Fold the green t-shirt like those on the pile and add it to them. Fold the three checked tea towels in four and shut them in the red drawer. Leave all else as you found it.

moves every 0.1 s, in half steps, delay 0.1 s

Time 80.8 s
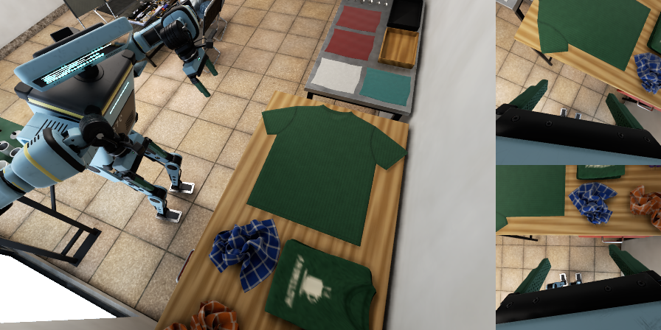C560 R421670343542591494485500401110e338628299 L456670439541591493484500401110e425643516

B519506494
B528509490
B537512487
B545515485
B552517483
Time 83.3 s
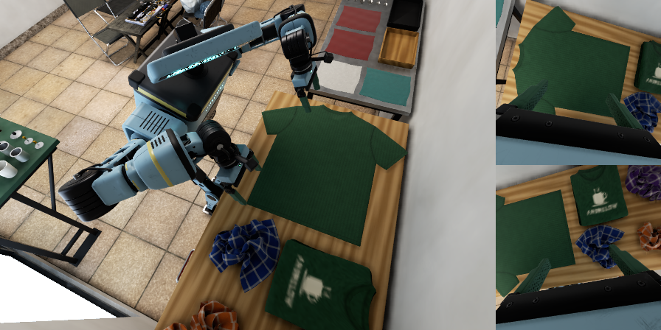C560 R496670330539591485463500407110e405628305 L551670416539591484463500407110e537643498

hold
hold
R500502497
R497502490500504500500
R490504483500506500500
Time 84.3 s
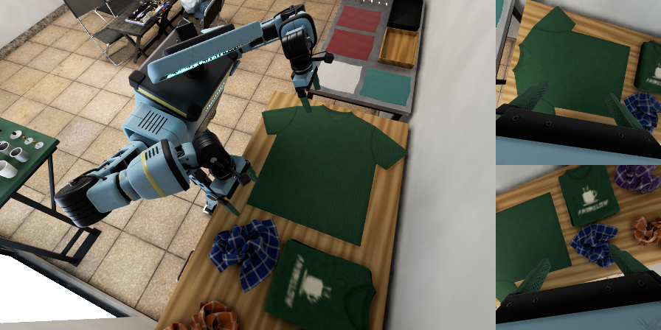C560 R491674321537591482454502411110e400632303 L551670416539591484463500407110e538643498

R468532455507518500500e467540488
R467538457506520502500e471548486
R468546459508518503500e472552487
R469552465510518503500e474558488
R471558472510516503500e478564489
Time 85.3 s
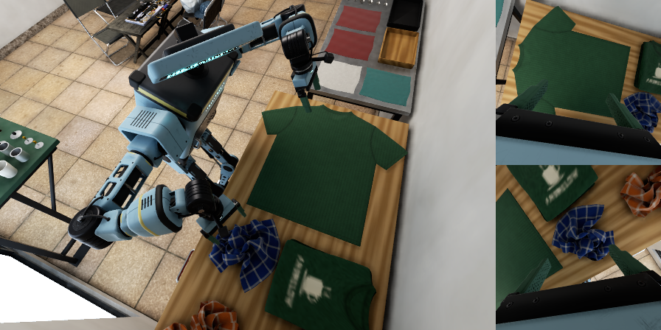C560 R477703307527596490430513430110e388665297 L551670416539591484463500407110e538643498

R510568537511498505500
R519558546508496506500e531394505
R523562556508492506500
R530552561506488505500e574444499
R532542565505486504500
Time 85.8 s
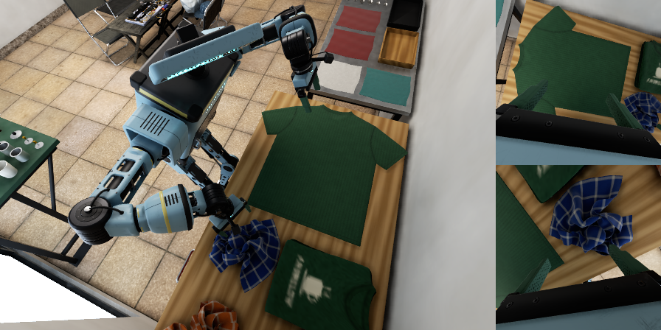C560 R482721319522598500432515428110e396652297 L551670416539591484463500407110e538644497

R534538569502484504500
R535532572499482502500
R533522571497482500500
R528518567496482502500
R526514563494482501500
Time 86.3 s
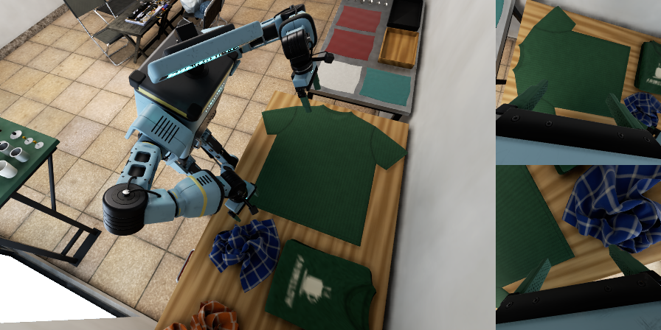C560 R490730338518598502443512419110e421638300 L551670416539591484463500407110e538643497

R522512558493482500500
R520508551491484499500
R517506544491484499500
R514504539491486499500
R511502533492488497500e533512509
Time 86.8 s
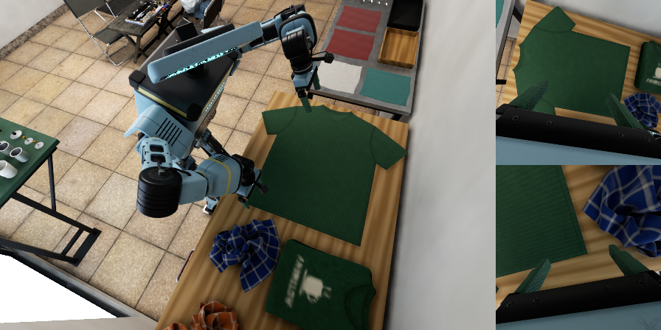C560 R496733352518598497457505410110e442632309 L551670416539591484463500407110e538643497

R507500527494490498500
R506500519496494499500
R505500514496494499500
R504500508
R500500503
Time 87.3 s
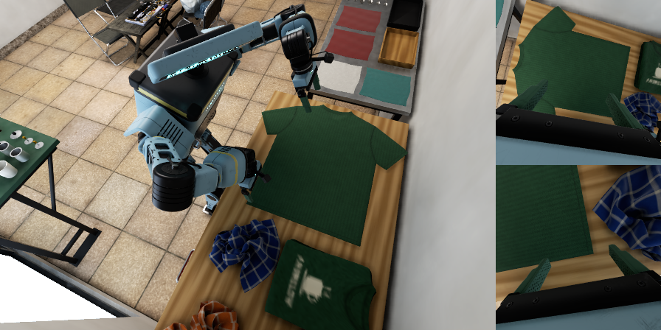C560 R498733358520598493464500407110e450633312 L551670416539591484463500407110e538643497

R500500500500500500500
hold
hold
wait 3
R498500496
R497502493
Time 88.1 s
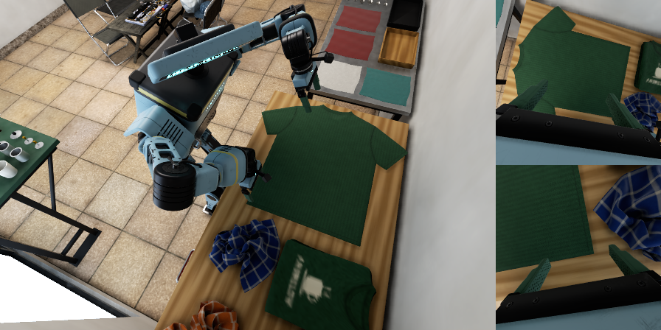C560 R498733358520598493464500407110e451632313 L551670416539591484463500407110e538643498

hold
R500500500
hold
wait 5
R500496493498502499500
R500492480496502499500
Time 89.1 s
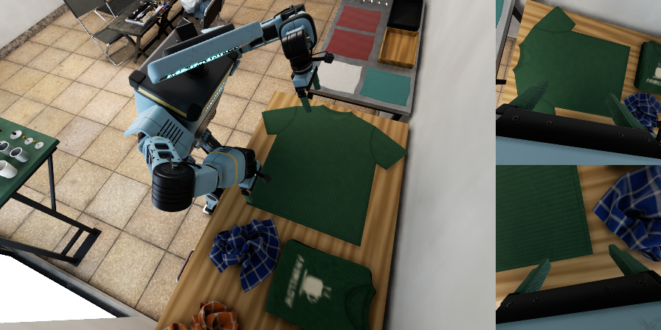C560 R498733357520598492464500407110e450633312 L551670416539591484463500407110e538643498

R497488466494504498500
R497484453492508497500
R495478442490510497500
R492472433488510496500
R487468426488512496500
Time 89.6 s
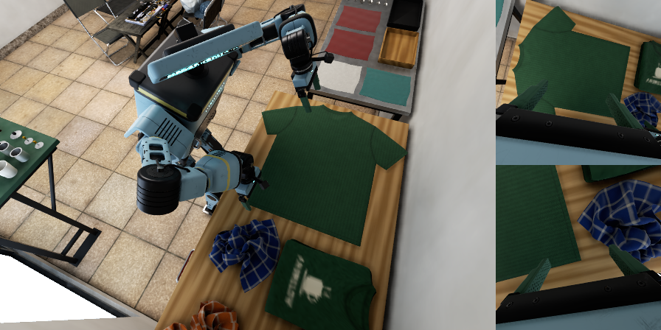C560 R497728345521596484458494410110e443630310 L551670416539591484463500407110e538643498

R480468422488514496500
R474466417488516496500
R468468418490518497500e426498486
R462470423491518499500
R457472427493516500500
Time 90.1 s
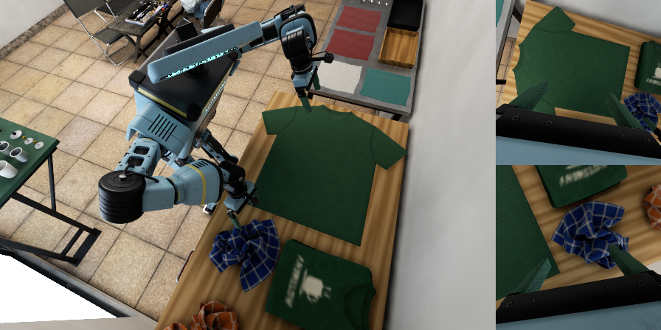C560 R490719323521593471445487418110e423629305 L551670416539591484463500407110e538643498

R452480436494514501500
R453486446499514502500
R453494456502512501500
R455500467503510502500e433556486
R461508479506506502500e442564488
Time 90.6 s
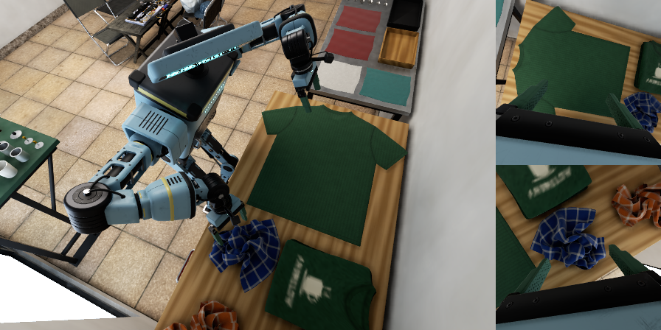C560 R477715307517593468435486425110e400637301 L551670416539591484463500407110e538643498

R468514489508502503500e454566489
R476516500509500504500e464566489
R483518510510496503500e479568492
R491520516510492503500e486568492
R498520520510490503500e497566493
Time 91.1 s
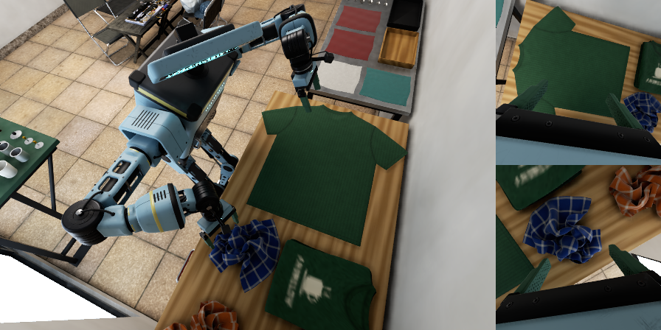C560 R470719307515596477435492424110e388656298 L551670416539591484463500407110e538643498

R504516525510488503500e503564492
R507514527509486501500
R509512529506486502500e514554495 Le499498502
R512512528506486502500e522556496
R516506526506486502500e525542496
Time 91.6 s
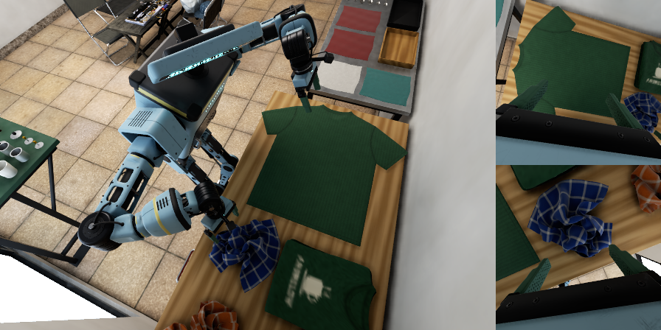C560 R471723314515598487446497416110e389673296 L551670416539591484463500407110e538643498

R511506523504488501500e518530498
R510504520503488500500e516524499
R508502516502492501500e514518498
R506500509502494501500e513512499
R504500505
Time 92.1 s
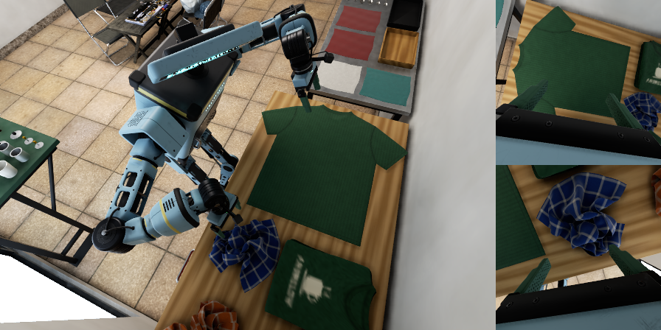C560 R474724319516598492455500411110e395681295 L551670416539591484463500407110e538643498

hold
hold
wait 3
R500500503
R501500506
hold
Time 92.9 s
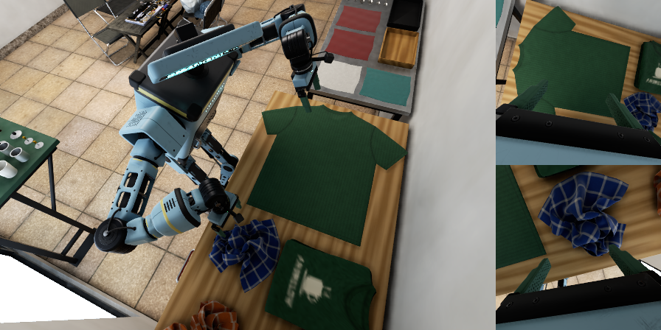C560 R474725320515598492455500411110e396683295 L551670416539591484463500407110e538643498

hold
hold
R506500512500498500496 L494512518500498503496
R514500525501498498492 L488524538503498507492
R518500533500498497500 L484532550503496510500
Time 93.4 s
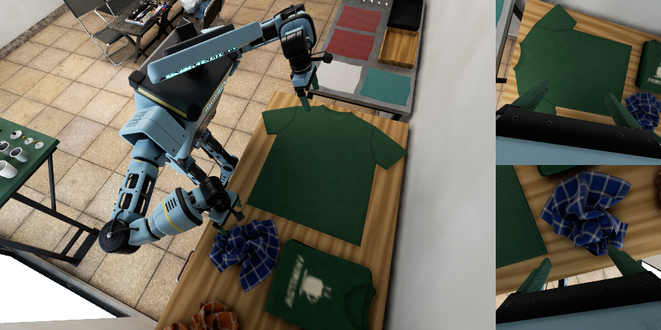C560 R475725322516598492456500410102e397685295 L550672418538591485463500407102e538644499

R519502536498498499494 L480536555503496512494
R519504538498498499500 L478542558503496512500
R519506538498498499493 L477546560503494512494
R520508541500498497500e544528507 L474550563505494514500
R521510542500496497493e544514504 L473554565506494516493
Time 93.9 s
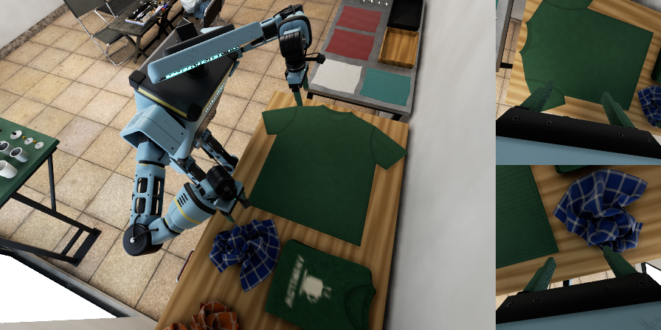C560 R481726333518598492458500409089e409696297 L544683434528595489468499405090e538651512

R522512541e545506503 L470558565506494516500
R522516541500496497493e543508506 L468564565506494516493
R521516540e538508505 L467566563506494516500
R519518538500496497493e537506507 L467568563506494516492
R517520534500496497500e533512509 L465568559504494518500
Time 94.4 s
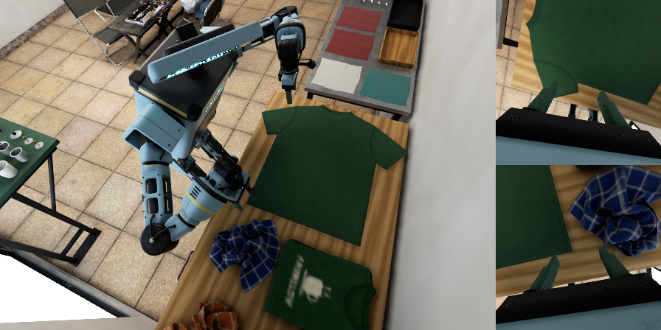C560 R487730344520598492460500408069e421699298 L536700452514599495473499404069e534660529

R515522533500496497492 L465570556504492518493
R513522529 L465572551506492516500
R513522527500498497500 L466572547506494516497
R514526522500498497500 L464574543506494516500
R512528521498498499495 L465572539502494514497e471522533
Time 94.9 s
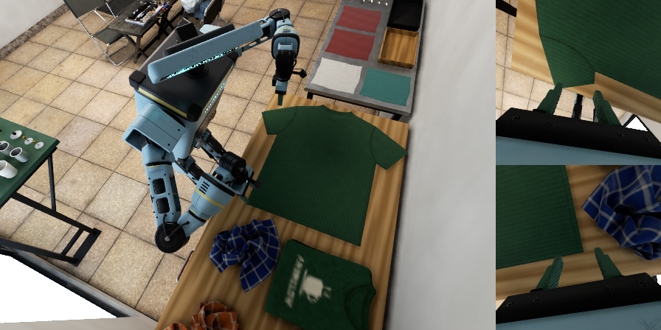C560 R491736352523597492463500407060e429704301 L526720467498600500480500402058e527670543

R509532519 L467572535502494511500
R507536517 L469572532502494511500
R508538513501500498500 L470570528502494511500
R508538513500500497496 L470566525503496510496
R505536511 L472562522501496508500
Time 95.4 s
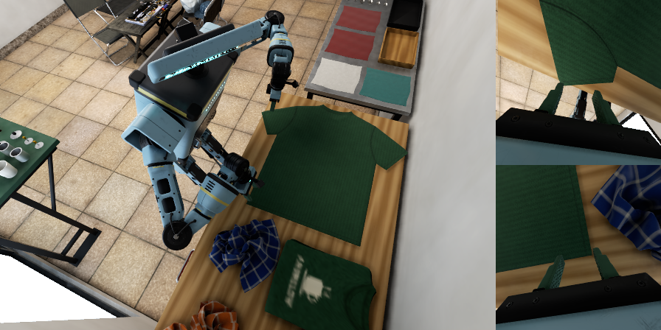C560 R494746357523597491464500407051e432710305 L516740476486599502485500401051e519677551

R504534508 L477558518500496507500
R504532505 L479552515500496507500
R502528504 L482542512501496506500
R500516503 L490524507502498504500
hold
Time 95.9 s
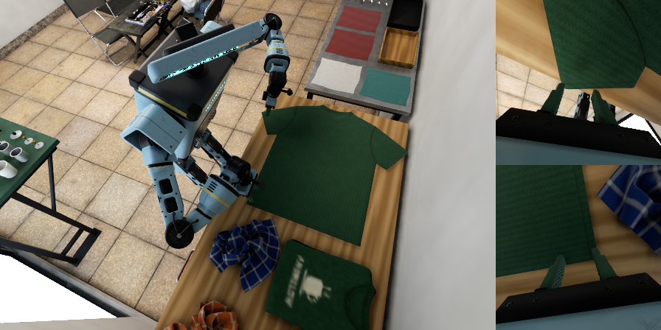C560 R494754359524597491464500407051e431715307 L510754480480598502489500401051e516682554

R500500500
L498500499
L498502499
R494506501 L500508500500500497500
R492514501 L500514500499500494500
R489520502 L497518498499500494500
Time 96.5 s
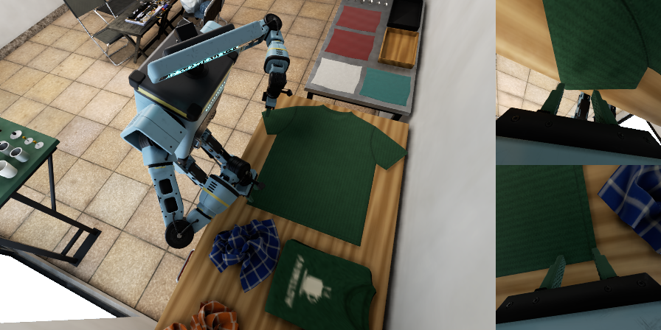C560 R494755359524597491464500407051e430715307 L510755480480598502489500401051e516683554

R488520503 L497520498499500494500
R488518503 L498520499499500494500
R489516502 L498518499499500494500e504502495
hold
L500502500
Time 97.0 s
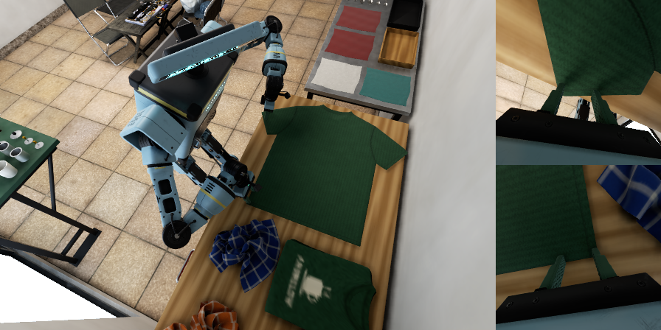C560 R491760359524597491464500407051e427717308 L509761480485599502489500401051e516685553

hold
hold
R500506500 L500506500
R500512500 L500510500
L500508500
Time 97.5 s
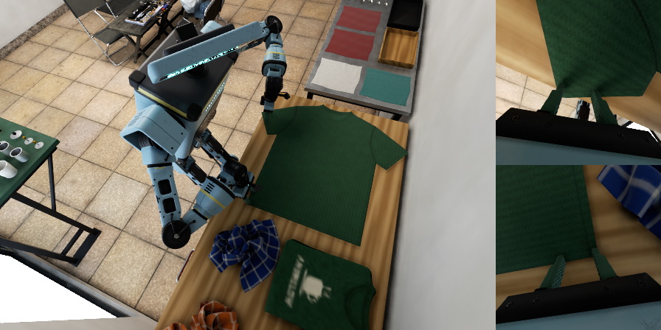C560 R491761359524597491464500407051e426717308 L509762480486599502489500401051e516685553

R500502500
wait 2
R500504500 L500504500
R500508500 L500508500
R500506500 L500506500500500500497
R500504500500500500497 L500502500500500500509
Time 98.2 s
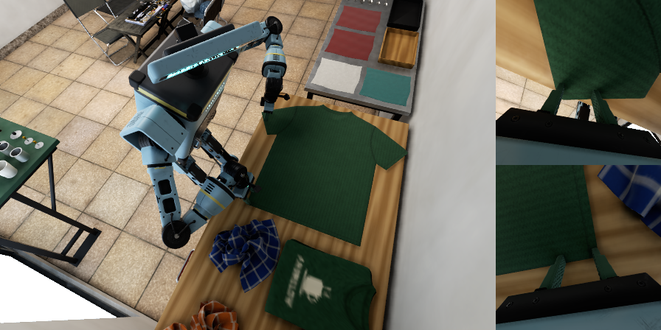C560 R491762359524597490464500407051e426717308 L509763480486599502488500401051e516685553

R500504500500500500496
hold
R500504500502500501503
hold
hold
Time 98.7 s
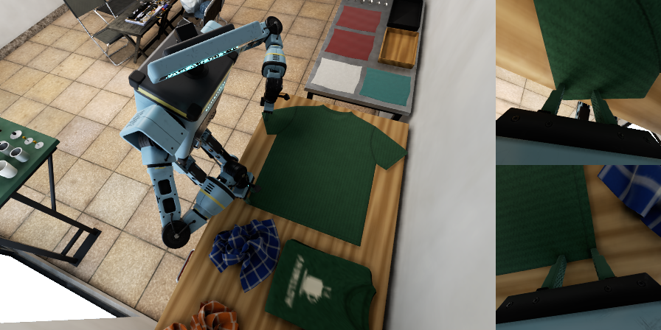C560 R491762359524597491464500407049e426717308 L509763480486599502488500401050e516685553

L500504500
L502506501
L502508501
hold
hold
R500504500500500500491 L500506500500500500492
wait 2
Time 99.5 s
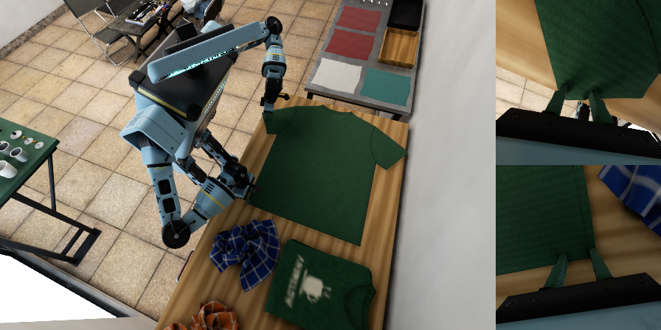C560 R491762359524597490464500407041e426717308 L509763480486599502488500401042e516686553

hold
R500504500500500500493 L500506500500500500492
hold
hold
hold
R500504500502500501493 L500506500500500500493
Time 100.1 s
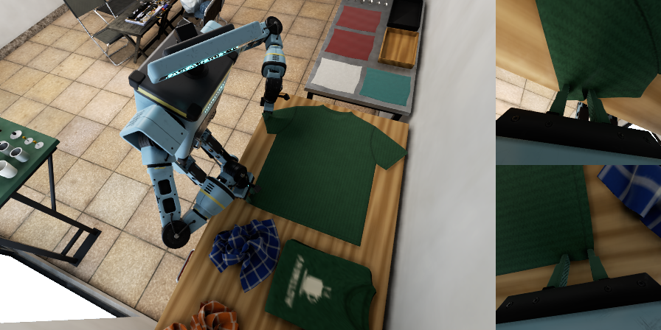C560 R491762359524596490464500407034e426717308 L509763480487599501488500401034e516686553

hold
hold
hold
R500504500501500498493 L499506502500500503492
hold
hold
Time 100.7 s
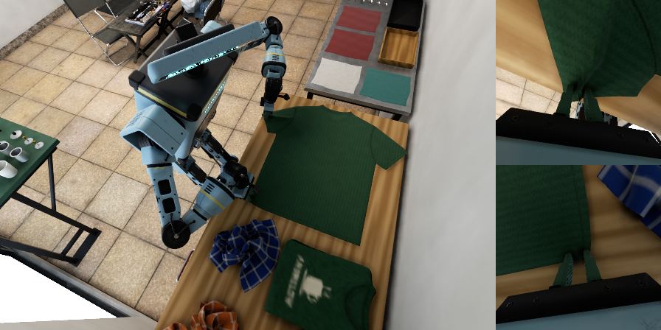C560 R491762359524596490464500407021e426717308 L510763480486599501488500401020e516686553

hold
R500504503502500501492 L499508502500498500493
hold
hold
R500504500
R500504500500500500495 L499506502502500501494
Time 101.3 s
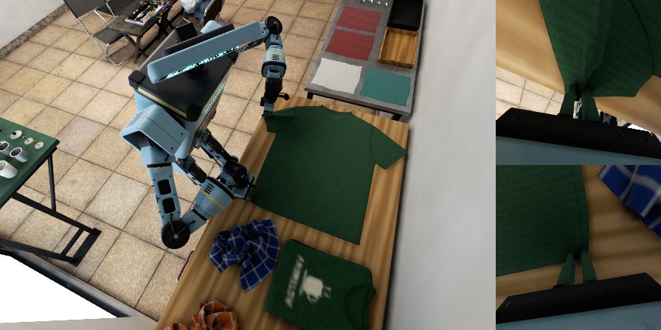C560 R491762359524597491464500407013e426717308 L510763480487599501489500401014e516686553

hold
hold
hold
R500504500500500500495
hold
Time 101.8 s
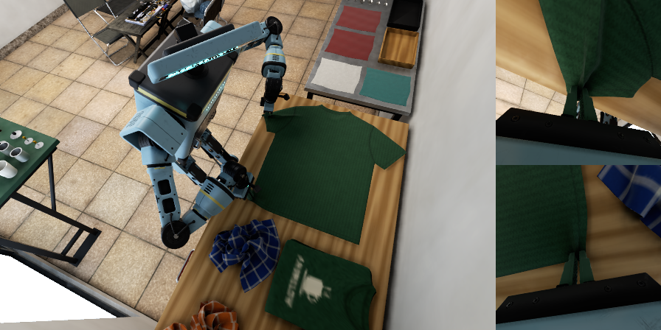C560 R491762359525596491464500407004e426717308 L510763480487599502489500401007e516686553

hold
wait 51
R502494501502502501500 L502486501
R502482501 L503464500
R504476498 L506452499500502500495
R504476498500500503500e515486493 L508450496
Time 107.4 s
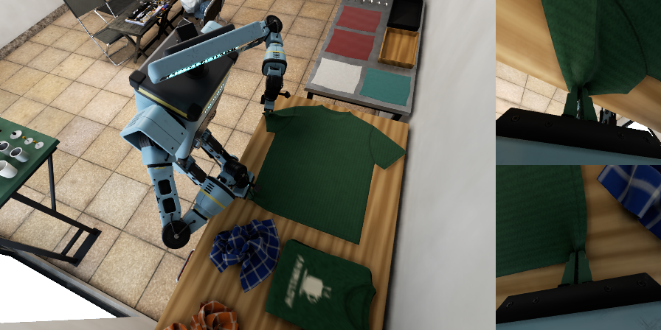C560 R491760359524597491463501407003e426717308 L510758480486599502489500401006e516684553

R507474497 L515448493500502500500
R511474495502500504500 L520448492500504500500
R515474493501500506500 L524448490500506500500
R517472493501500506500 L531446488500506500500
R520472492503500507500 L541446485501506498500e519478484
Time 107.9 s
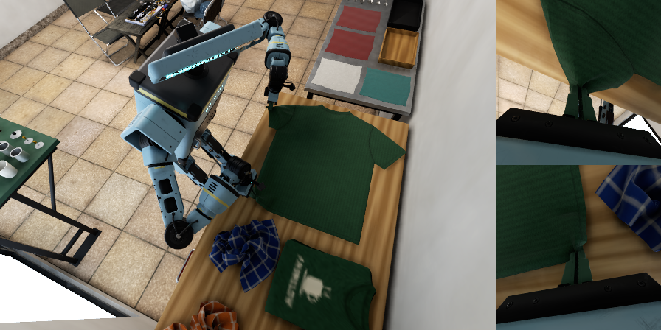C560 R494752358521598492463500407003e431714307 L516743478487599502485500401004e517680553

R524474490504500508500 L547446482500508497500e520474482
R527476490505500511500 L554448480500508497500
R530476489505500511500 L559452476500510497500
R534478487505500511500e534476500 L567456472500512497500
R536482484503500512500e537464497 L573462471500512497500
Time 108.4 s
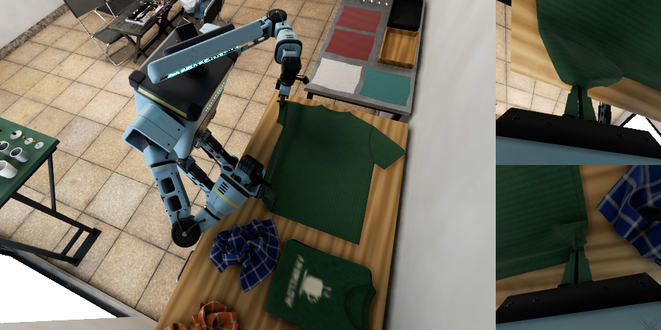C560 R501745355512599496464501407003e439711307 L530729472489599502477500403004e523674548

R539484484505500514500e538462498 L578466470500512497500
R542486483505500514500e539466501 L581474470499512494500
R542490483505500514500e540474506 L585480468499514494500
R543494484507500515500e540474509 L586486466498514496500
R544496483507500515500e541472512 L587494464498514496500
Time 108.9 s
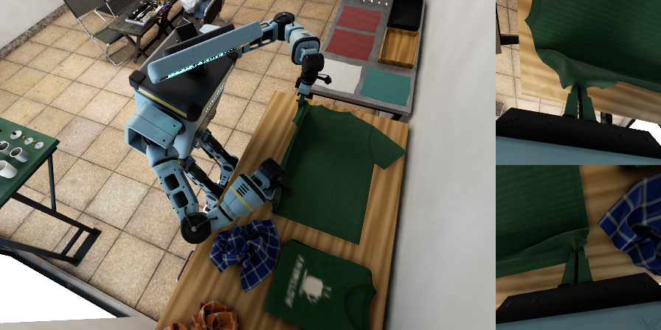C560 R512741351498600501464500407003e449702308 L553721463492600503465500406004e531671536

R544498483505500514500e542480518 L587502464499514494500
R543504482505500514500e541488522 L586512466499514494500
R540510482505500514500e540484524 L584520469499514494500
R539512484505500514500e541474522 L581526470497514493500
R538514485503500512500 L575532471496512495500
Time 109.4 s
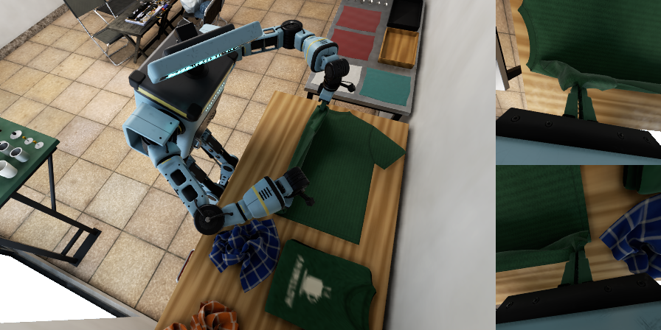C560 R524742346484598507464501407003e461696313 L577724454496600502453500412004e538671520

R534518487502502511500 L569540473498510496500
R533518489503500510500 L563542474498510496500
R528522488504500508500 L558548478501510496500
R525522489503500507500 L551552480501508496500
R521524491503500507500 L543554484498506496500
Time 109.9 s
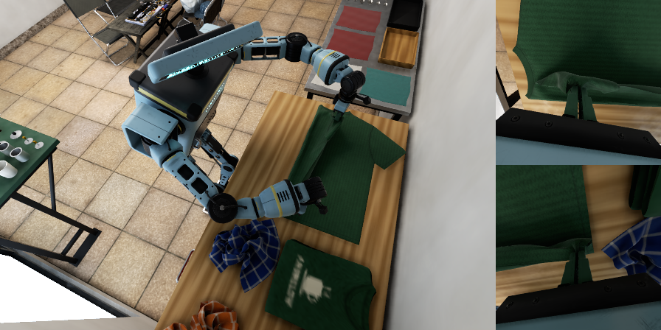C560 R533748343474596511463501407003e471694321 L594735447498600501445500417004e542676503

R517524493501500506500 L537554487498506496500
R514526495501500506500 L530554489500506497500
R512524497 L521554491
R510524497500500503500 L516552494
R505524496 L512548497498502499500
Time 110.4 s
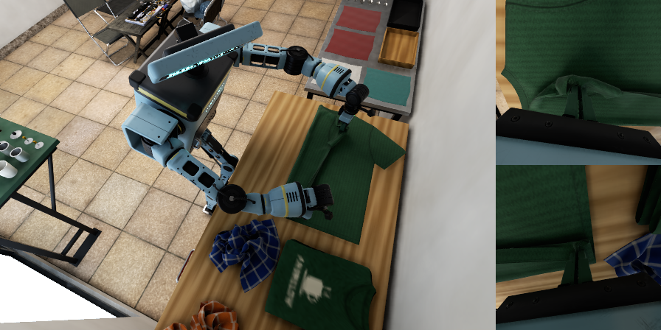C560 R537754341469594513463500407003e478695329 L603749443499600500441500419004e542683490

R503524500 L508544496
R503520500 L504542498
R500512500 L503524500
R500504500
hold
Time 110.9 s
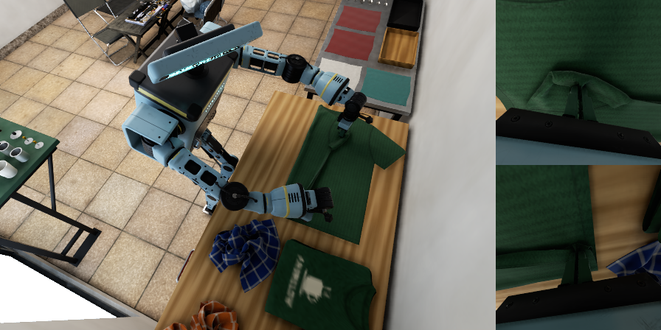C560 R538759341469594512463500407003e479697333 L604759443500600500441499419004e540689483

hold
hold
R496492502 L493484503502500501500e506484516
R490484503 L484466506503498502500
R486478505 L476456510502498504500
R484476506 L472454512503496507500
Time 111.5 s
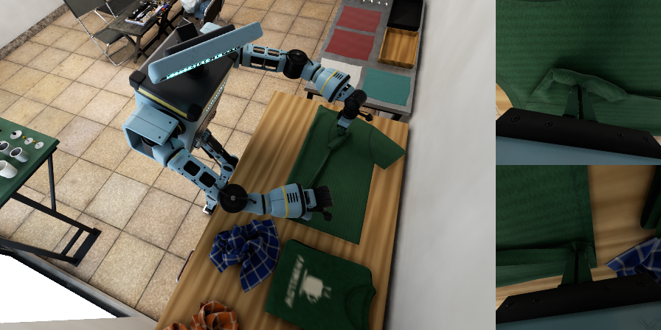C560 R537757341469594512463500407003e478697331 L602754444499600501442500419004e541686487

R483476507502500501500 L469450512503496507500
R481476506 L465450511504496505500
R477476508 L459450515505494506500
R475476511e482490474 L456448520504494508500
R472478512e481484472 L450452521504494508500
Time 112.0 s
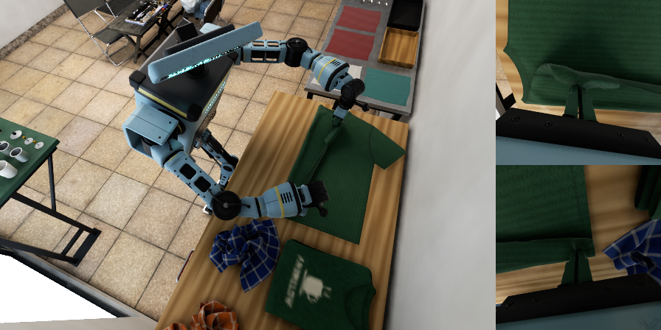C560 R531750343469594513463500407003e473696324 L592740448494600504446500416004e542680499

R470478511e479480470 L448454521506492509500
R466480513e478478469 L441456524506492512500
R463480513e477478471 L438454524505492511500
R462484515e476486475 L431460527505490511500
R463488513 L431466527506490512500
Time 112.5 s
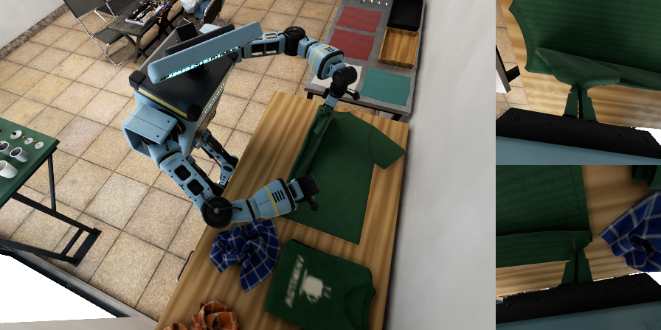C560 R522744347469594513463500407003e467691316 L576727454486599508453500412004e540674512

R465494514 L434480526506492512500
R465498514 L435488525505492511500e489494536
R466500513 L435494525505492511500
R469500512 L439498523505494511500
R472502512 L443504521505496511500
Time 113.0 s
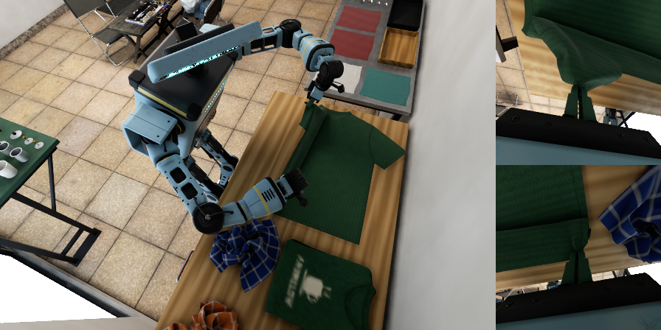C560 R513743351468594513463500407003e461691311 L558723461476596511460500408004e537672523

R476504510 L449504520503496510500
R477506508 L454504519501496508500
R480504508 L462506515503496507500
R489502505 L479504509
hold
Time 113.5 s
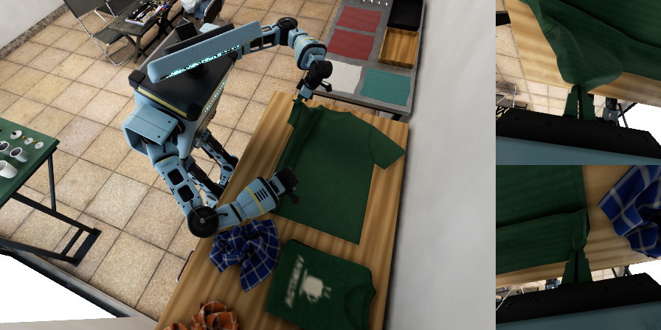C560 R506744353468594513463500407003e457692309 L545724466469594513463500407004e534674530

R500500500
L501500498
hold
hold
R497500500 L496500502 B501500500
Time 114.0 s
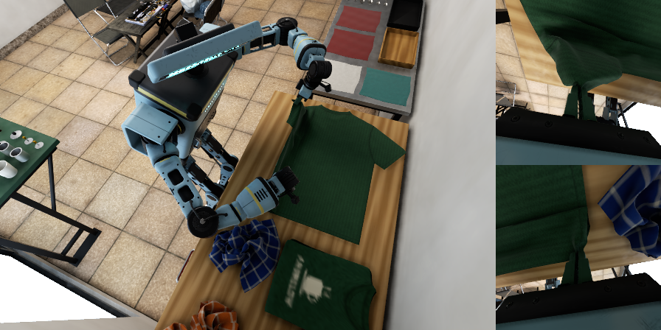C560 R506744353468594513463500407003e457692309 L545724466469594513463500407004e534674531

R493500503 L493500503 B503500500
R490500503 L492500504 B505500500
R489502505 L489500505 B507500500
R486502505 L486500505 B508500500
R483500507 L484500506 B509500500
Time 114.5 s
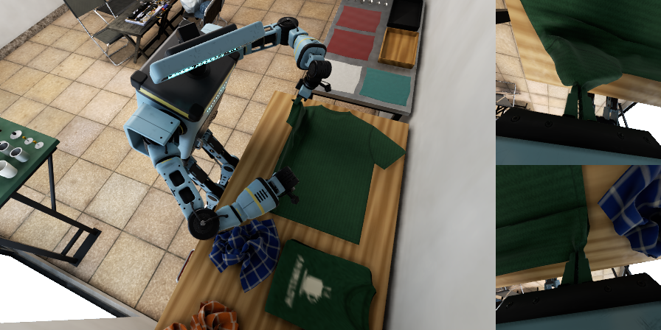C560 R506744353468594513463500407003e457692307 L545724466469594513463500407004e535674531

R480500508 L480500508 B511500500
R480500508 L479500509 B512500500
R477500508 L477502508e492494514 B513500500
R476500510 L474502508 B514500500
R473500510 L473500510 B514500500
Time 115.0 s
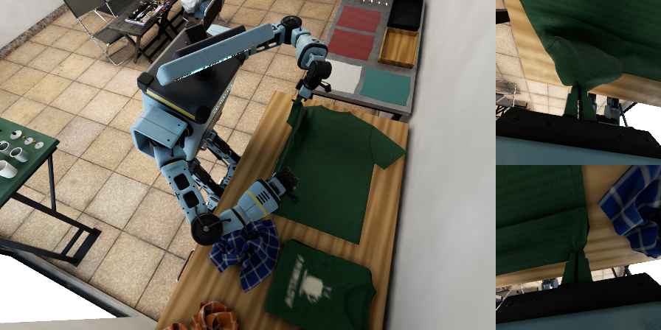C560 R506744353468594513463500407003e460693303 L545724466469594513463500407004e539674532

R472500512 L472500512 B515500500
R470500511 L472500512 B516500499
R470500511e485496489 L472500512 B516500499
R470500511 L472500512 B516501500
R470500511 L472498512 B516501500
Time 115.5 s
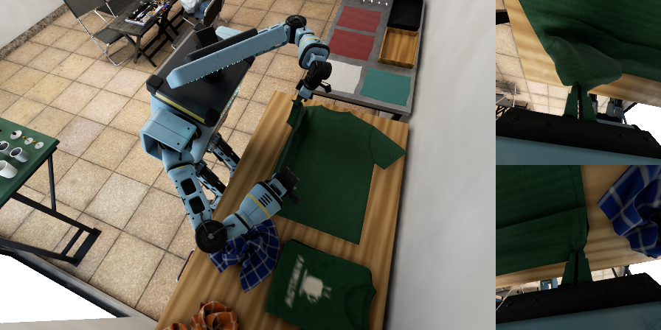C560 R506744353468594513463500407003e463693298 L545724466469594513463500407004e544674534

R472500512 L472500512 B516500500
R472500512 L470502511 B515500500
R473500510 L471500509 B515500500
R473500510 L473498510 B514500500
R476500510 L477500511 B513500500
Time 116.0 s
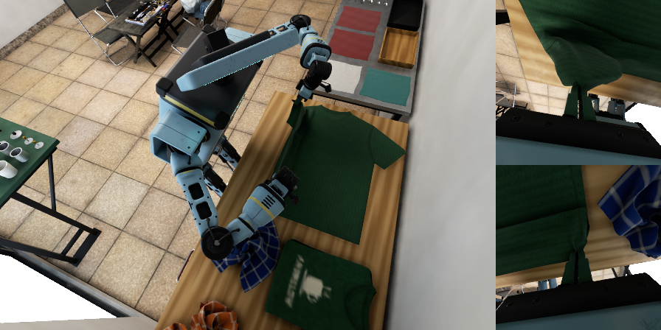C560 R506744353468594513463500407003e468694293 L545724466469594512463500407004e549674535

R477500508 L479500509 B513500500
R477500508 L479500509 B512500500
R483500507 L483500507 B510500500
R484500506 L483500507 B508500500
R486498505 L484500506e494492508 B507500500
